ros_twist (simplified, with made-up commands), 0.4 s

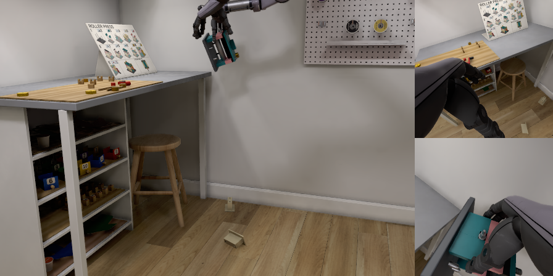R 290 -415 995, 8 -16 -98, 1 -99 16, 66, tips 15 -1 125, 24 86 125, 5 74 125, -13 76 121, -38 96 106. L 158 201 1015, -12 -40 -91, -98 21 3, 96, tips 15 12 123, 26 -105 124, 5 -106 125, -16 -106 122, -40 -102 103. Base. Camera -170 1678 998, 23 -94 -24, -97 -24 -1

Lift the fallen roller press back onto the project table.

right_twist: {linear: {x: -0.001, y: 0.000, z: -0.001}, angular: {x: 0.00, y: 0.00, z: 0.00}}
right_gripper: {position: 0.050}
right_thumb: {thumb_x: 0.000, thumb_y: 0.000, thumb_z: 0.000}
right_index: {index_x: 0.000, index_y: 0.000, index_z: 0.000}
right_middle: {middle_x: 0.000, middle_y: 0.000, middle_z: 0.000}
right_ring: {ring_x: 0.000, ring_y: 0.000, ring_z: 0.000}
right_little: {little_x: 0.000, little_y: 0.000, little_z: 0.000}
left_twist: {linear: {x: 0.000, y: 0.000, z: 0.000}, angular: {x: 0.00, y: 0.00, z: 0.00}}
left_gripper: {position: 0.096}
left_thumb: {thumb_x: 0.000, thumb_y: 0.000, thumb_z: 0.000}
left_index: {index_x: 0.000, index_y: 0.000, index_z: 0.000}
left_middle: {middle_x: 0.000, middle_y: 0.000, middle_z: 0.000}
left_ring: {ring_x: 0.000, ring_y: 0.000, ring_z: 0.000}
left_little: {little_x: 0.000, little_y: 0.000, little_z: 0.000}
cmd_vel: {linear: {x: 0.043, y: 0.006}, angular: {z: -0.054}}
